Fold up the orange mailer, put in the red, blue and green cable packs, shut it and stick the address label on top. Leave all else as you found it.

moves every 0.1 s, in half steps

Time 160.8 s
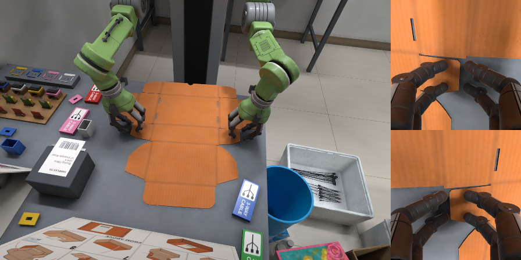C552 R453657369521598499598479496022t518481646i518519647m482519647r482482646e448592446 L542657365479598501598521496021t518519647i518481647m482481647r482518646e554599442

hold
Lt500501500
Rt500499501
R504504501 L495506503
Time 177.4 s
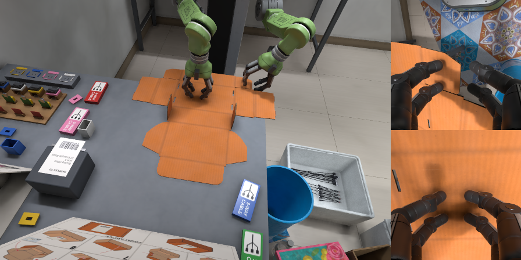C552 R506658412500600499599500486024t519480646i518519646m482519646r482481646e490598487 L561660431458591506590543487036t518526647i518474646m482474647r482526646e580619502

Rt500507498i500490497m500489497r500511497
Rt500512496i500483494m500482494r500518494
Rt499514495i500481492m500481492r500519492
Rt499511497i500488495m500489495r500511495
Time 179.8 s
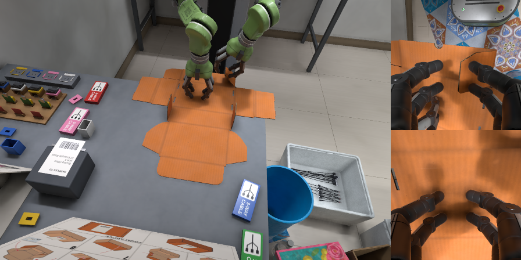C552 R507658412500600499599500486029t518477647i518522647m482523647r482478647e490600487 L533646435467593518594535492034t518524646i518474646m482474647r482527646e573609496

Rm500499500 L468544507478502497500t500501500
Rt500493502i500503501 L480544506482500498500t500501500
Rt500494502m500498500r500499501 L491538504
Rt500495502i500502501 L496530501496500501500
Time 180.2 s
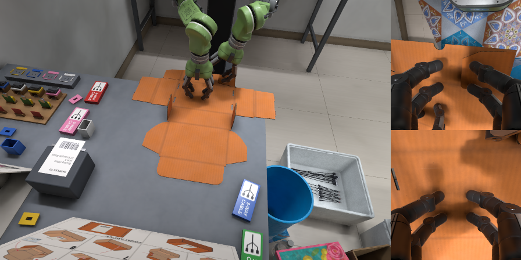C552 R507658412500600499599500486029t518477647i518522647m482523647r482479647e490600487 L527655436470595504594531487035t518526647i518474646m482474647r482525645e574613502

Rm500497500 L498526500r500501502
Rt500496501r500499500 L500516498504500501500
Rt500497501i500501501m500497500 L518480492518502500500r500503505
Rm500497500r500500501 L542446487531502501500r500506505
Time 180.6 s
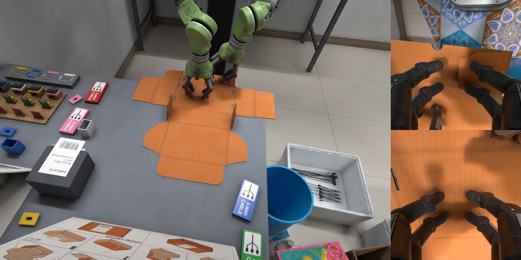C552 R507658412500600499599500486029t518477647i518522647m482521647r482479647e490600487 L529654436470595507595530488035t518526647i518474646m482474647r482523646e574613501

Rt500498501i500500501m500497500r500501500 L572436481528500502500
Rt500498501m500497499e499510506 L585456476518500502500e512438466
Rt500499501i500499500m500496499e499512506 L561482446502500500500r500500499e507450459
L529500416490500500500t500497500i500502500m500503500r500492498e500476445
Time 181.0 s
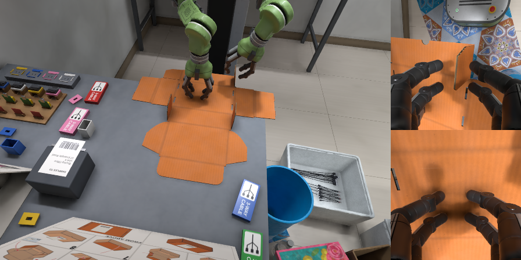C552 R506658412500600499599500486029t518478647i518523647m482520647r482479647e490600487 L542644432469593519594533492036t518526647i518474646m482474647r482527649e575602492

Rt500500501i500498501m500500499 L528510412485500503500t500495500i500505500m500505500
Ri500497500m500501500 L551512427487500505500t500495500m500505500
Ri500496500m500502500 L577514456491500504500t500496500i500505500m500505500
Ri500495500 L594514484497500505500t500496499i500504499m500505499r500494499
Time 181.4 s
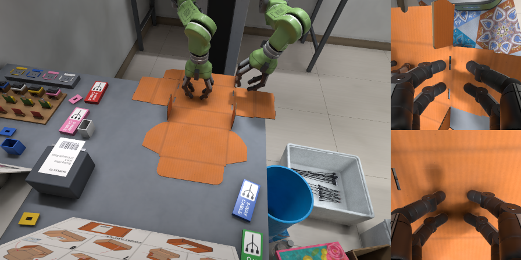C552 R506658412500600500599500486028t518479647i518523647m482519646r482480647e490601487 L553647415466594511593535489026t518521647i518479646m482479647r482520647e577602484

Rt500500501 L596512511501500504500t500490497i500514496m500515495r500485495
Rt500501500i500494500 L592512528505498505500t500499500i500501500m500501500r500500501
L590520528t500502501r500504501
Ri500493500 L584528516504500501500
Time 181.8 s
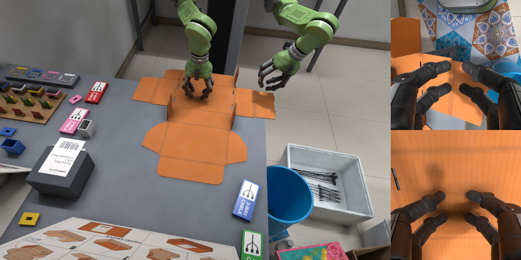C552 R506658412500600500599500486028t518478647i518523647m482520646r482479647e490601487 L573649419462592512592539490017t518517646i518484645m482484646r482515646e583601486

Rr500501500 L564542506i500497501
Rt500502500 L535552498
Ri500493499 L496550499
Rt500503499i500492499 L467534503
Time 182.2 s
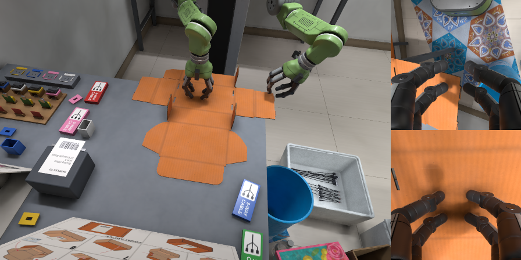C552 R507658412500600500599499486028t518478647i518522647m482520646r482479647e490601487 L581658420462591513591539490022t518519647i518481646m482481647r482519647e586604485

Rt500504499 L462504504
Ri500493499e498492508 L470478506e492504507
Rr500501500 L475450503m500497501r500494498
Rt500504500 L475430501
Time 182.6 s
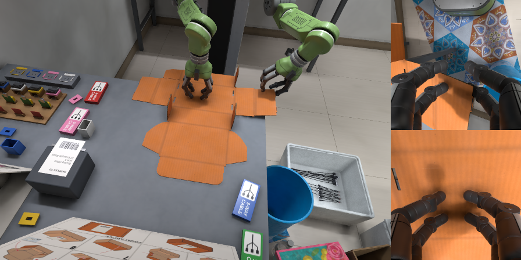C552 R506658412500600500599500486023t518479646i518518646m482520646r482481646e490599487 L575654421463592513592539490022t518519647i518481646m482481646r482521647e583604487

L467424503m500499500r500496499
Ri500498500 L456426505
L443434508
Ri500502501m500499501r500499501 L430444509
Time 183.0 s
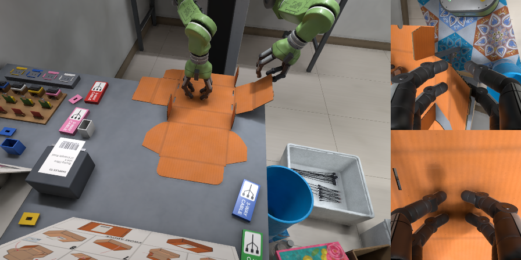C552 R506658412499600499599500486019t518480646i518515646m482521646r482482646e490599487 L568640421463592512592538490022t518519647i518481646m482481647r482520647e581598488

Rr500498501 L424460510
Ri500503501 L422476510
Ri500504501 L424490510r500497500
Ri500505501m500498501 L433496508502500502500
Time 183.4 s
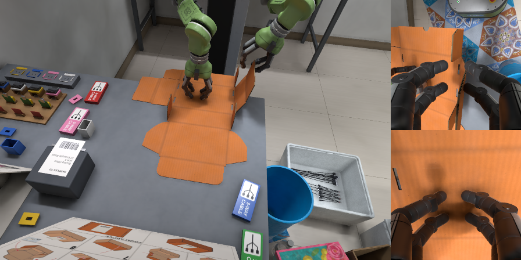C552 R506658412499600499599500486019t518480647i518516646m482521646r482481646e490599487 L550632424463592513592538490022t518519647i518481646m482481647r482519646e577597489

Ri500506501r500497501 L481500502
Ri500506501 L534498493
Rt500502500i500506501 L572498489
L585498488
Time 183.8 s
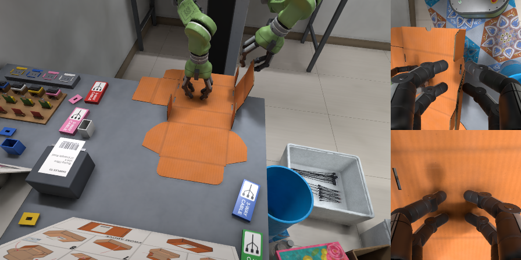C552 R506658412500600499599500486023t519480647i518519646m482520647r482481647e490599487 L552631424462592513592539490022t518519647i518481646m482481647r482518647e578595489

Rr500497500 L578498489r500499499
Ri500504501 L566500490r500500499
L557502490r500501500
L553500491r500502500
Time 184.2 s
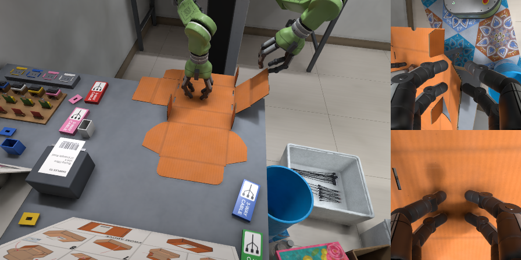C552 R506658412500600499599500486024t519480647i518520646m482520647r482479646e490599487 L569630422462591513591540490022t518519647i518481646m482481647r482517646e582590487

Rr500500501 L532488493
Rr500501500 L509476496
L498480498
Rr500501500
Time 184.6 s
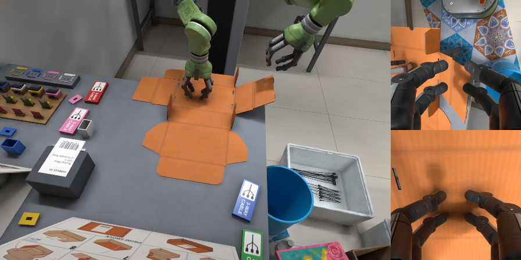C552 R506658412500600499599500486024t519480647i518520646m482520647r482479647e490599487 L573626421462592513591539490022t518519647i518481646m482481647r482519646e583584486

hold
hold
Rr500502500
R496522507i500503502 L492504498498500498500t500501500i500499500r500501500
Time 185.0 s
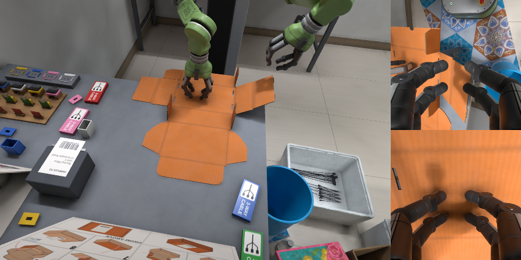C552 R506658412500600499599500486024t519480647i518520646m482520647r482479647e490599487 L573626421462592513592539490022t518519647i518481646m482481647r482519646e583584486

R487496512501500494500m500498500 L458510485494500490500e484522499
R474468517501500488500i500500501r500502500 L421520470487502483500e470532497
R457444517499500485500t500499500i500498499r500501500 L401522466484502480500i500499500
R444440522500500484500t500499500i500497499m500500499 L400522472484500478500
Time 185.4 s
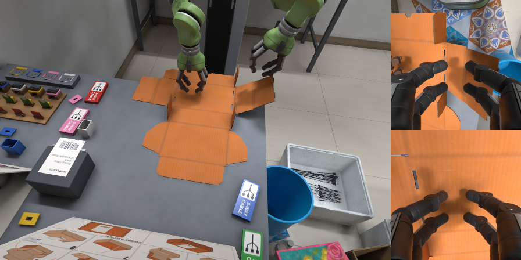C552 R500650415508600499599492486023t519481647i518521647m482519647r482481647e486599491 L557630414474596506595527487024t518520647i518480646m482481647r482520646e578590485

R426454531502502482500i500498499 L402530481489500477500
R410468538504502480500t500497500i500501500m500503500r500497500 L405536483493500478500
R410482548507500479500t500493500i500506500m500508500r500493500 L409542486495498478500
R419494560509500479500 L413550487496498479500
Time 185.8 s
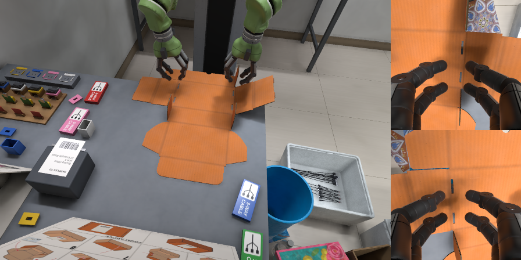C552 R483644423523597501596478485030t519477647i518523647m482523646r482477647e478597497 L538638411491600502599509486024t518520647i518480646m482481647r482520646e569595481

R434510578510500482500m500505500 L416558492496500483500
R448526589508500481500 L422564493495500485500
R465546586494500482500 L432572501
R477558575481500486500 L441574506
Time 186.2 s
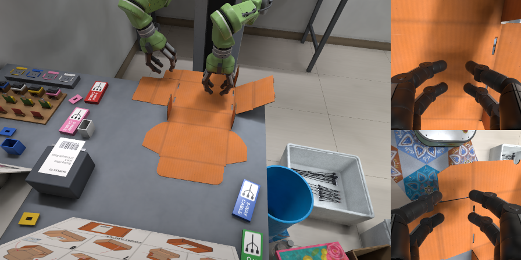C552 R474650440535594500593465485036t519474647i518526647m482526646r482474647e475600510 L522651410500600501599500486024t518520647i518480646m482481647r482520646e559598476

R487556548482500490500 L466560507
R496544520492500492500 L489540504498500502500
R500536502497500493500 L502530500
R498532500499500494500 L502526500
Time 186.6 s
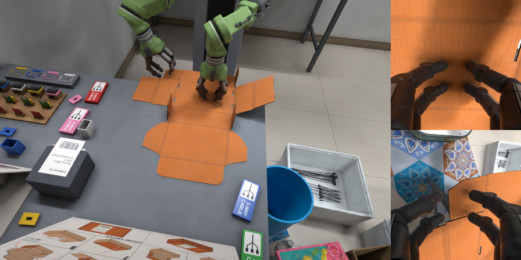C552 R473658444540591494590459488036t519474647i518526647m482526646r482474647e477606518 L519658410500600500599500486024t519520646i518480646m482481646r482520646e557601477

R498522500 L502526502
Lm500499501r500501501
Lm500500501r500500501
Lt500496499i500506499m500506499r500493499
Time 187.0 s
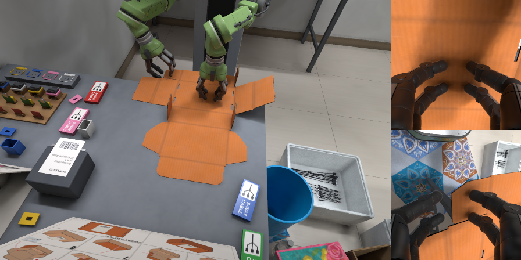C552 R473660444542591494590458488036t519474647i518526647m482526646r482474647e477607518 L519658410500600499599500486024t519521646i518481646m482482646r482520646e557601476

Lt500491497i500512496m500512496r500487496
Lt500489497i500515495m500515495r500484495
L503524503i500510497m500510496r500489496
R499504496 Lt499503502i500490503m500489503r500510503
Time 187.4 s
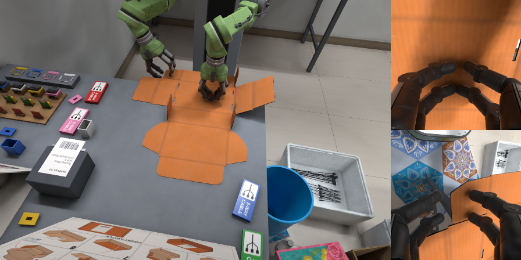C552 R473660444542591494590458488036t519474647i518526647m482526646r482474647e477607518 L520658410501600500599499486006t519516644i518494642m482493642r482507642e557601476

Lt499505503
Lt499506504i500488504m500488504
Li500492503m500492503r500507503
Lt499504503i500494502m500494502r500506502
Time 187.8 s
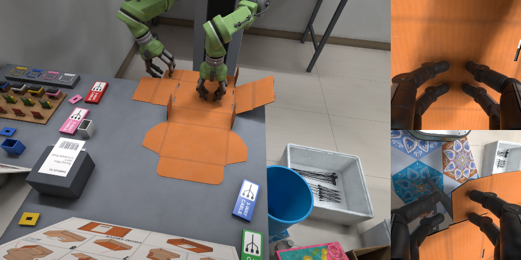C552 R472660444542591494590458488036t519474647i518526647m482526646r482474647e477607518 L519658410500600500599499486020t519519646i518483645m482483646r482518646e557601476

R509504498 Lt499504503i500494502m500494502r500505502
R524504495 Li500493502m500494502
R532494493 Lm500494502r500505502
R530474494502500502500 Li500494502r500505502
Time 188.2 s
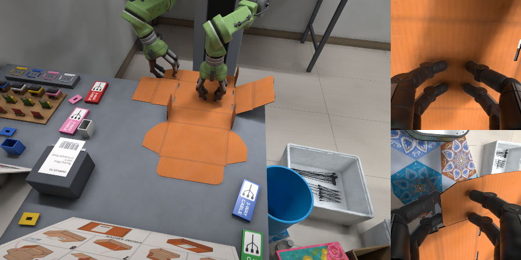C552 R477659443541591494590458488036t519474647i518526647m482526646r482474647e477607518 L519658410500600500599500486023t519519647i518481646m482481646r482519646e557601476

R526460493503500503500
R526454491512500503500 Lt499504502m500495502r500505501
R531454488518500502500
R542454485525500499500 Lr500505501
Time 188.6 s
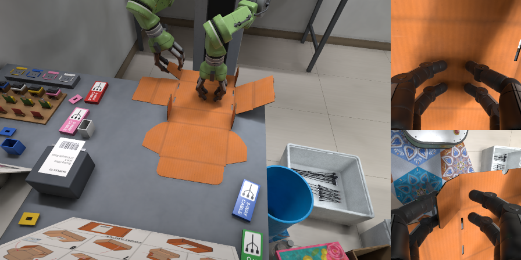C552 R483649442539592502591462484037t519473647i518526647m482526646r482474647e478602515 L519658410500600500599500486023t519520647i518480646m482480647r482520647e557601476

R554462485523500497500t500502500 Lt499505502m500495501r500505501
R563474485515500499500
R566492488505498503500 Li500495502r500504501
R566510490497498503500t500502499
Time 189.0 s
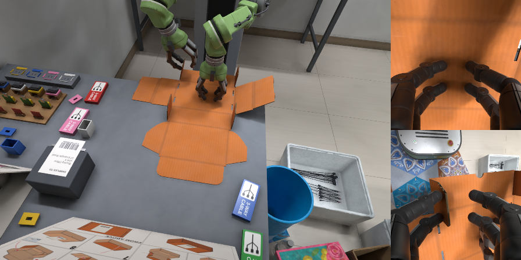C552 R496644439538592510591464481036t519474647i518526647m482526646r482473647e479596509 L519658410500600500599500486023t519520647i518480646m482479647r482521647e557601476

R559526492490500506500
R548538494486500509500t500500499 Lr500503501
R537544498482500508500t500499500
R527546500480500508500r500502500
